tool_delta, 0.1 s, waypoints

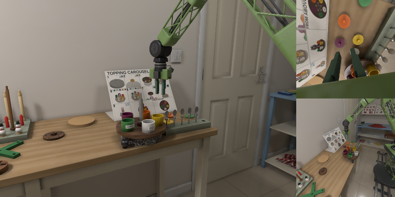R 65 228 1053, 0 100 0, 82 0 -58, 28. Base. Camera 376, 0 23 97, 100 0 0

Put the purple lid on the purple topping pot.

R494489523501500500500 B500501500
